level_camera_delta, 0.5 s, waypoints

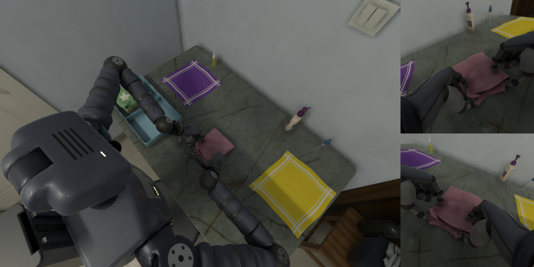R 35 838 269, -25 93 27, 73 0 68, 20, tips 15 22 124, 15 71 125, 6 43 75, -10 40 66, -21 39 59. L -30 838 353, 20 93 -31, -83 0 -56, 21, tips 15 -22 125, 15 -72 125, 6 -44 74, -10 -40 66, -21 -39 60. Base. Camera 876, -2 90 44, 100 2 0

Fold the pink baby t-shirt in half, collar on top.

R494515496505499495499t500500500i500500499m500500500r500500500l501500500 L492514492504499494499t500500499i500500500m500501499r500500500l500500500 B500500500
